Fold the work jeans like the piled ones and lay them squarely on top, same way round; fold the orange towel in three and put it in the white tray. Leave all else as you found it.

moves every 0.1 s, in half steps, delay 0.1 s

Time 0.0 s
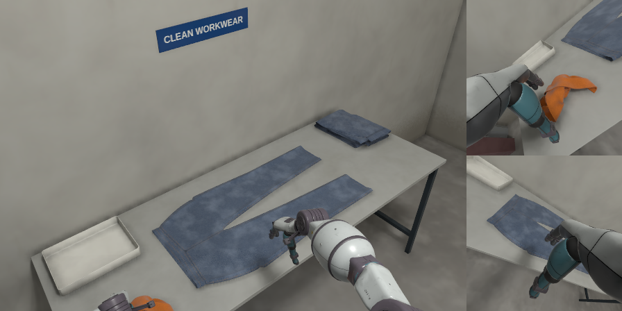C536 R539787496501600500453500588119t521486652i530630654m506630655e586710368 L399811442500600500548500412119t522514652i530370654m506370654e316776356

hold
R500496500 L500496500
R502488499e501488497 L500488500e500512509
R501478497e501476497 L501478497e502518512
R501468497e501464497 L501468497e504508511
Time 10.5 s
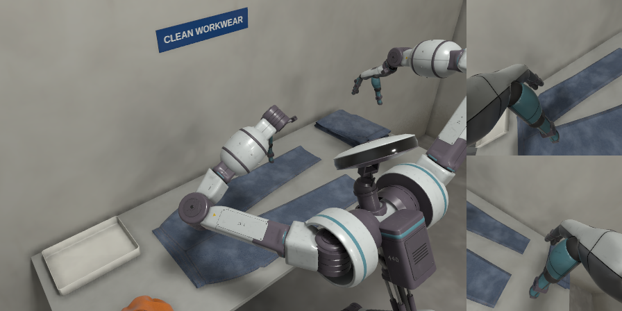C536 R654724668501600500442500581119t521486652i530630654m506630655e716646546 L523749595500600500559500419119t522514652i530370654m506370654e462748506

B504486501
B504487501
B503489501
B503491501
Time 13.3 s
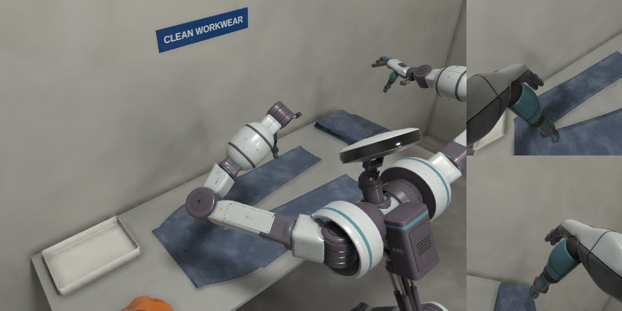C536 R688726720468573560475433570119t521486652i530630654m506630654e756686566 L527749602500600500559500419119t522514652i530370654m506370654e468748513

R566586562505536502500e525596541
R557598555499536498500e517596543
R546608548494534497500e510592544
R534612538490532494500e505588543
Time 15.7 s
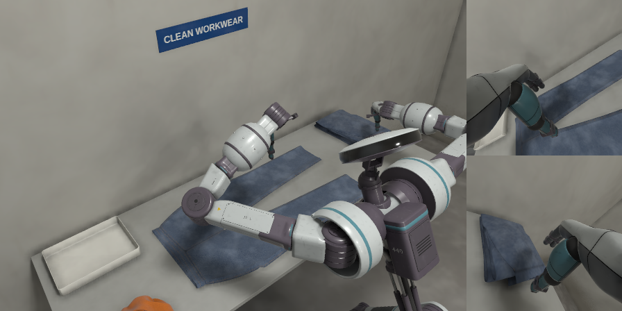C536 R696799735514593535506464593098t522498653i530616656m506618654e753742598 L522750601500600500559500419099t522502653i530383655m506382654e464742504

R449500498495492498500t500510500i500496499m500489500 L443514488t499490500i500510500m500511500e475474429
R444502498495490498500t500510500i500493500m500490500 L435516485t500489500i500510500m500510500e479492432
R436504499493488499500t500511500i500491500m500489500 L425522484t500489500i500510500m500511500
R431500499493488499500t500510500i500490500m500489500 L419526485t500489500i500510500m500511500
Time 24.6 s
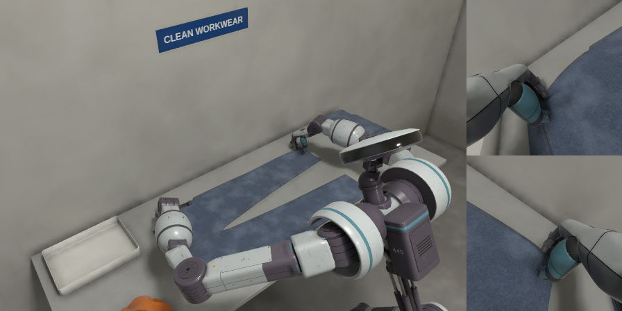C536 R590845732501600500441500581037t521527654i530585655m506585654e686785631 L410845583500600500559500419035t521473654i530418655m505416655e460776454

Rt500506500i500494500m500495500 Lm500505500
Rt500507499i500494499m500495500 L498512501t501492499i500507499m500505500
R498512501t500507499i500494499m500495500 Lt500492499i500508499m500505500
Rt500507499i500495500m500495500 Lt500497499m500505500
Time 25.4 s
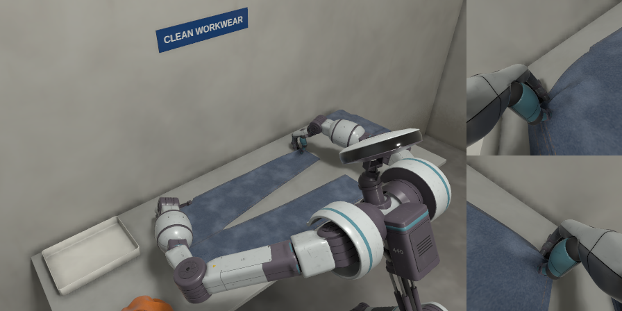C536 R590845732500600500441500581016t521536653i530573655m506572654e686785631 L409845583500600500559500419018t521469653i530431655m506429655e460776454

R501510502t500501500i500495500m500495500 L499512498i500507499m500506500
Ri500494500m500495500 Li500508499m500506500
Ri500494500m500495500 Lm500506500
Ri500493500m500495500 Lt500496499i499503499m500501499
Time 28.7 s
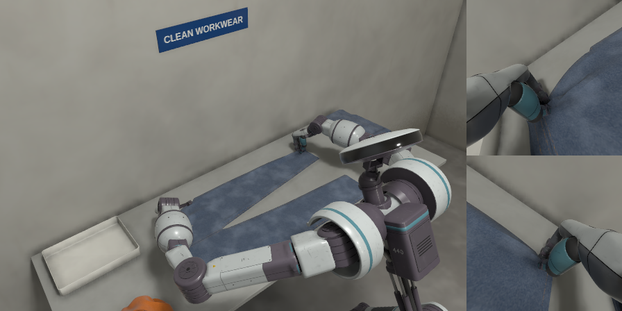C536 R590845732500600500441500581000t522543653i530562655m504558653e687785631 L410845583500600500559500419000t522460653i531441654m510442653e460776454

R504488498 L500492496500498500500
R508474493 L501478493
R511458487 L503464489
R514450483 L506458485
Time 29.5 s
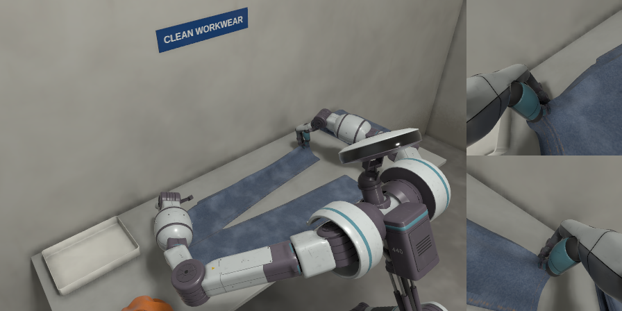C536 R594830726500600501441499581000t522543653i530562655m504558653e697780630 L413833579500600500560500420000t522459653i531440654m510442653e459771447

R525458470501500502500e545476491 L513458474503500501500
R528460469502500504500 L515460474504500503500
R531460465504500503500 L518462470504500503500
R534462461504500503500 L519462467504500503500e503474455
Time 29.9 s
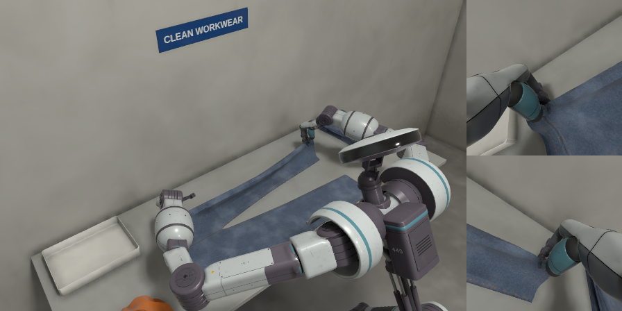C536 R599822720498600503441497581000t522543653i530562655m504558653e707776628 L416825574498600503560503420000t522459653i531440654m510442653e459768440

R534466459505500504500 L519464467505500504500e504470452
R534470459505500504500 L518466465505500504500e506476453
R532476462505498504500 L517474468505500504500
R527480470 L513478474506500503500
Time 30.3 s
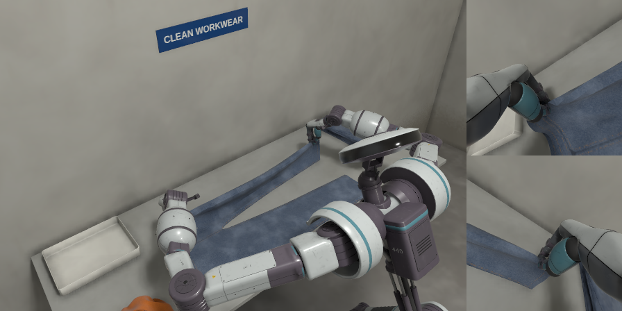C536 R605816712496600507441492581000t522544653i530562655m504558653e716772624 L420819569495600506559508420000t522459653i531440654m510442653e460764432

R519488481501500502500 L508488482
R512494489501500502500 L502490487
hold
L498496496
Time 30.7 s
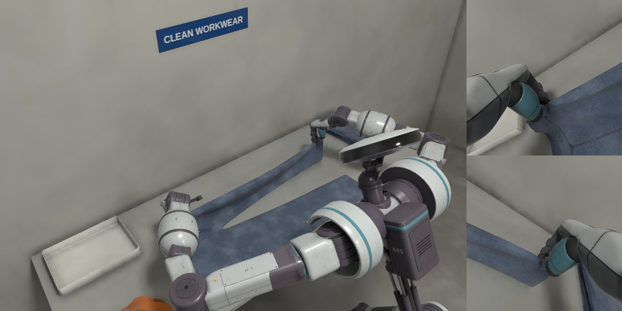C536 R608814708494599508441490580000t522544653i530562655m504558653e723769620 L422816566494599508559510420000t522459653i531440654m510442653e461762427

R503498501 L498498496
hold
hold
hold
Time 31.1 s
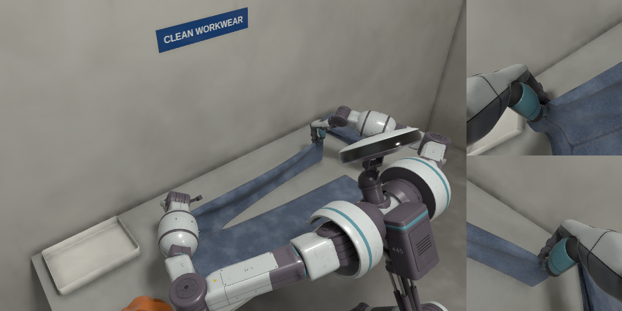C536 R608814708494599508441490580000t522544653i530562655m504558653e724769620 L422816565494599508559510420000t522459653i531440654m510442653e461762427

hold
hold
hold
hold
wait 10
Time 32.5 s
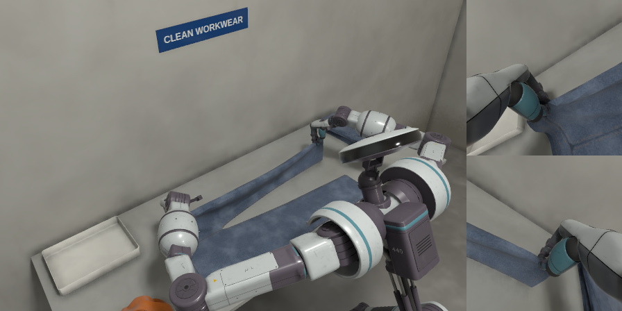C536 R608814708494599508441490580000t522544653i530562655m504558653e723769620 L422816565495600508559510420000t522459653i531440654m510442653e461762427

hold
R504500498 L500496496501500502500
R506500494503500501500 L501496493
R510500490 L505494488502500504500
R516500484504500503500 L508490482504500503500
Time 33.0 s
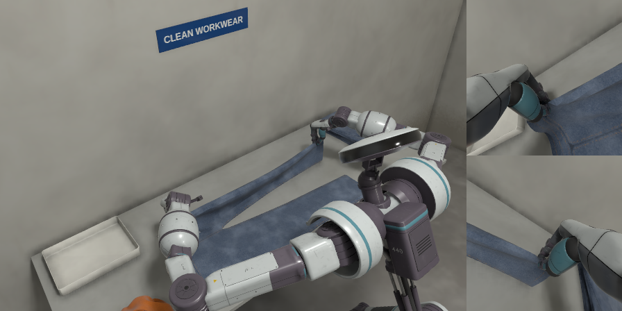C536 R609814707493599509441489580000t522544653i530562655m504558653e725769619 L423816565494599509559511420000t522459653i531440654m510442653e461761425

R522502477506500503500 L512488475505500504500
R526504468507500505500 L516488471506500506500
R532506462508500507500 L520490466508500507500
R536508458510500506500 L525490462508500507500
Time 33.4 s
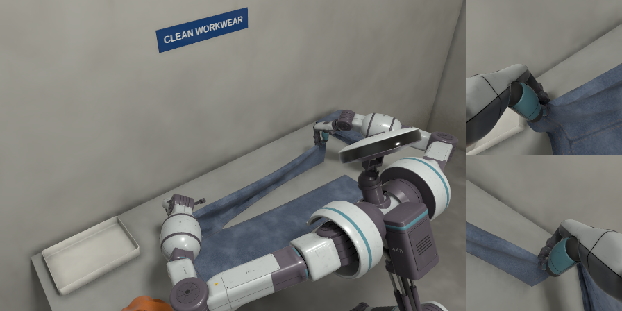C536 R613815702490599513441484579000t522544653i530562655m504558653e734765614 L426814561490599513559516421000t522459653i531440654m510442653e464758417

R539510451510500506500 L526492456509500509500
R540510448511500508500 L526494456511500508500
R542512448511500508500 L526498456511500508500
R543512449511500508500 L526500456511500508500
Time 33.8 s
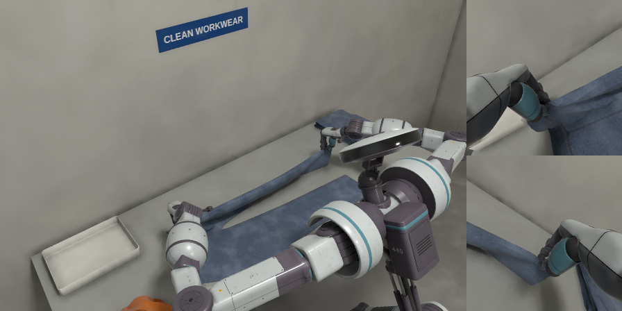C536 R620817692485597521443474578000t522544653i530562655m504558653e745756605 L431813553485597520558525422000t522459653i531440654m510442653e468753406

R543514449509500509500 L526504456512500509500
R540516448509500509500 L526508456512500509500
R540516448511500508500 L526514456512500509500
R543518449511500508500 L526518456512498509500
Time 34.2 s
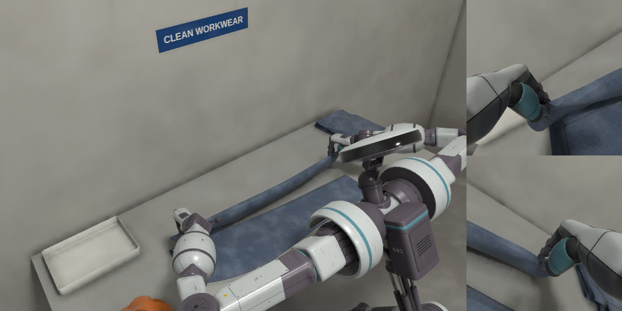C536 R628820682480594528445465576000t522544653i530562655m504558653e754743597 L437814545479594528555535425000t522459653i531440654m510442653e473746396

R543518449511500508500 L526522456512498509500
R541520450511500508500 L524526457512500509500
R539520451511500508500e520468469 L524528460512500509500
R541522450509500509500e520478466 L522530461512500509500
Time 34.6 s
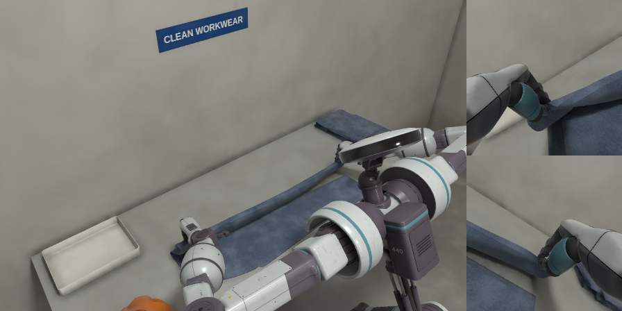C536 R635823671474590536447456572000t522544653i530562655m504558653e758734591 L443819537473589536553545428000t522459653i531440654m510442653e477741390

R540522453509500509500e520478469 L523530463512500509500
R540524453511500508500e517482473 L521530463509500509500
R540524453511502508500 L521530463509500509500
R538526452511502508500 L519534464509500509500
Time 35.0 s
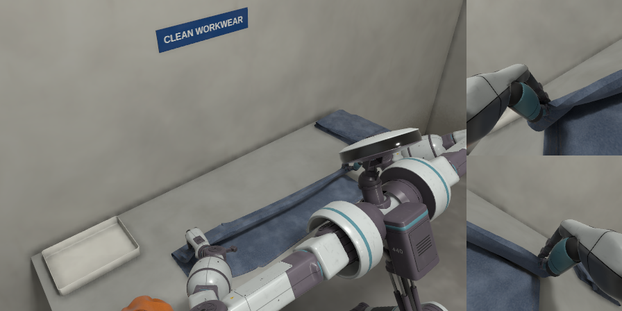C536 R642827663470586541449449569000t522544653i530562655m504558653e761731586 L448824531469585542550553432000t522459653i531440654m510442653e479739388

R538528457510500506500 L517534468511500508500
R535528460510500506500 L516534471508500507500
R531524465508500507500 L513532474507500505500
R527522470507500505500 L511528478506498506500
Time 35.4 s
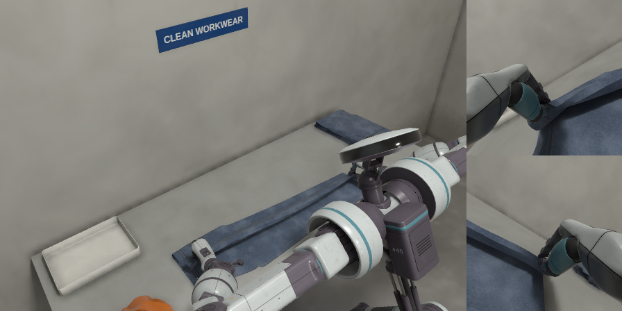C536 R649832653465581548452441565000t522544653i530562655m504558653e762729583 L452831525465580548547560435000t522459653i531440654m510442653e480739387

R522518477506500503500 L507520483506498506500
R517516482505500502500 L504516486
R512510489504500503500 L501512490502500504500
R510506493 L500508491
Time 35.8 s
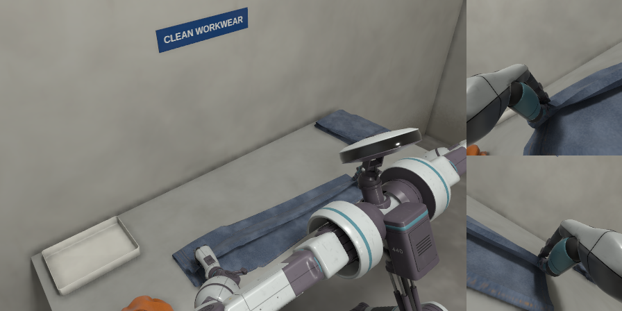C536 R653836648463577551454437562000t523544653i530562655m504558653e763730583 L455835522462577551546564438000t522459653i531440654m510442653e479741387

hold
R504502500
hold
hold
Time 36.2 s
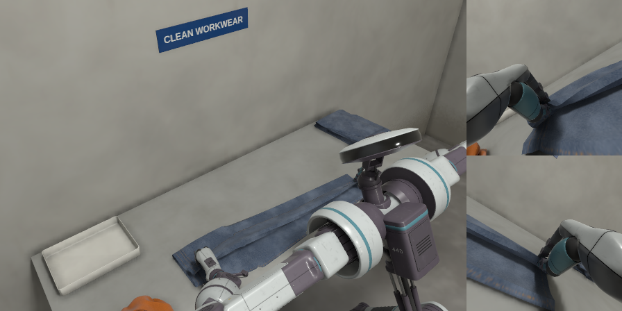C536 R653837647462577552455436562000t523544653i530562655m504558653e763730583 L455837521462577552545564438000t522459653i531440654m510442653e479741388

hold
R504498503t504536484i498474487 Lt503465486i497523488
R504496503t502524491i499487494m502500498 Lt502477492i498511495m496500498
Rt500499498i500513501m501519502 L496496497t500500499i499486501m497483501
R503496501t499480501i499526501m499529502 Lt499517501i500471501m498472502
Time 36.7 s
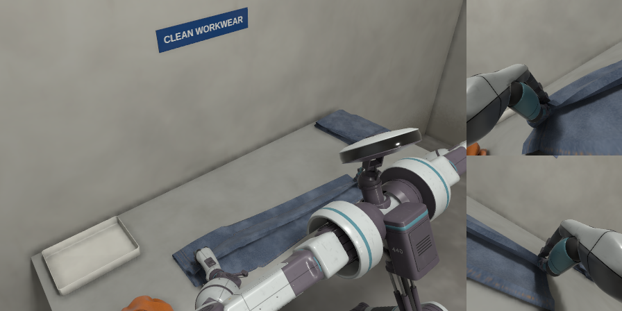C536 R653836647462577552455436562000t523545652i531564655m505561653e763730583 L455837521462577552545564438000t522458652i530439654m508439653e479741388

Rt498475501i498526500m501530501 L496496497t499521501i500472501m498469501
Ri499521499m501518500 L500496500i500478499m499482500
R500498500t500492500i500509499 L500496500t500507500i500491499m499492499
Rt500499500i500503499 Lt500501500m500498500
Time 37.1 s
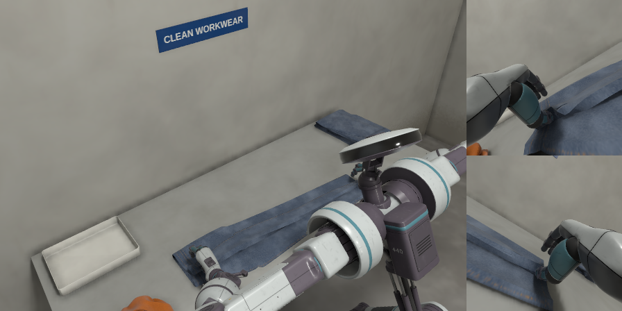C536 R654836647462577552455436562051t521522653i529593655m505593654e763729583 L455836521461577551545564438050t521478653i530407654m506408654e479740387

R503498494 L503500494
R510498485 L510498485e509496488
R518490474 L518488474
R526478468 L525476466
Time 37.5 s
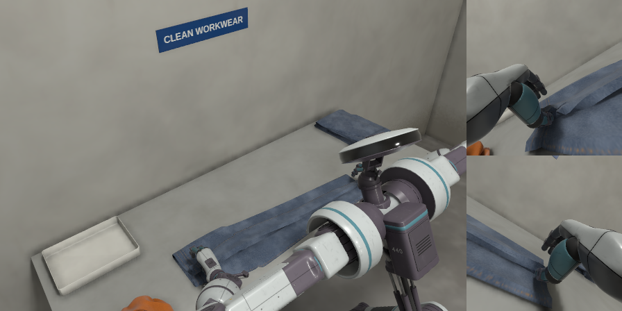C536 R655835645462577552455436562050t521523653i529594654m506593654e763728582 L456835519461577551545564438050t521478653i530406654m506407654e480740386

R523466467499500498500 L528468464498500496500
R520462473494500494500 L525464466494500494500
R515458478488500491500 L520458471488500491500
R513454482483500489500 L518452474484500488500
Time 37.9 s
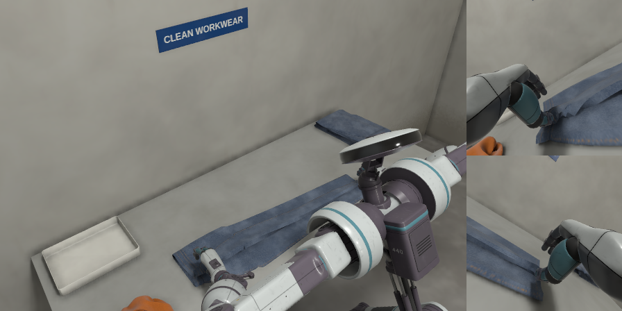C536 R660827638465580549453440565050t521523653i529594654m506593654e765715573 L462827511464580548548560436050t521477653i530406654m506407654e487728379

R508448486479500486500 L516448480481500485500
R504448491478498485500 L514448483478502485500
R500458496482498487500 L509458491482502487500
R499472498488500491500 L505472497488502491500
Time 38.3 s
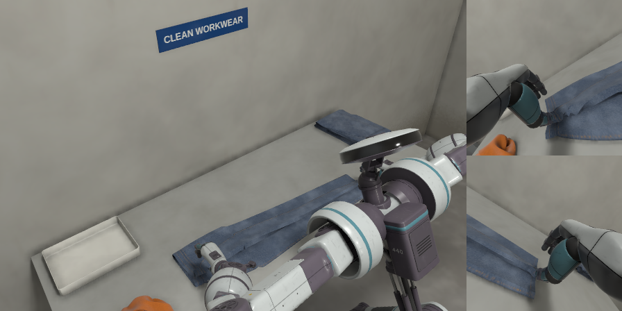C536 R662818636473588538448453571050t521523653i529594654m506593654e764703566 L465818507471588538552547429050t521477653i530406654m506407654e494718375

R497486499 L503488501494500494500
L500496500
hold
hold
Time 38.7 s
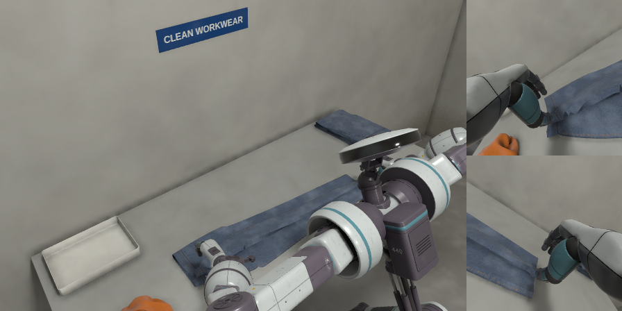C536 R662816635475591534447458573050t521523653i529594654m506593654e762696564 L465816506475591534554542427050t521477653i530406654m506407654e496712375

hold
L500498500
R498492501e514508488 L498490501e502500495
R499476503e524508478 L498474501e503492489
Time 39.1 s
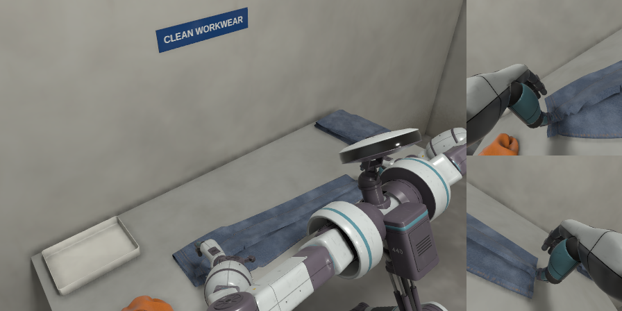C536 R662816635475590535447457573050t521523653i529594654m506593654e762697564 L465816506475590534554543427050t521477653i530406654m506407654e496712375

R501458502e529498473 L500458500501500502500e503478489
R502448499e526486472 L502448499e505468488
R500442500501500502500e524478473 L500442500e507462487
R500444500e519476481 L498444501500500500500e505462488
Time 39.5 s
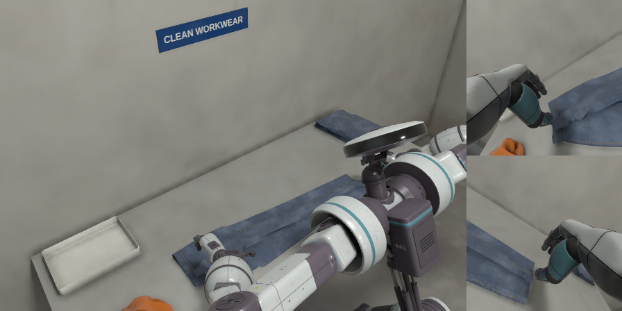C536 R662806636475590535447457573050t521523653i529594654m506593654e767696559 L465806507474590535553544428050t521477653i530406654m506407654e497708373

R498450501e518476488 L498450501e501466490
R500456500e517478493 L501456502e498470492
R500454500502498499500e517476493 L501454502500500500500e498468492
R500452500e517476493 L500452500e500468491
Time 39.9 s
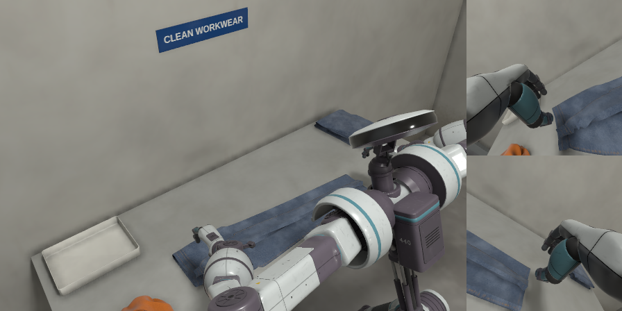C536 R661794636474590536447456572050t521523653i529594654m506593654e772690555 L465794507473590535553544428050t521477653i530406654m506407654e498699370

R500456500500500500500e516476496 L499456498e499470489
R501462497e516480500 L500462500500500500500e497476490
R502466499e516482500 L502466499e495476491
R502474499499500498500e515488503 L502474499499500498500e494480494
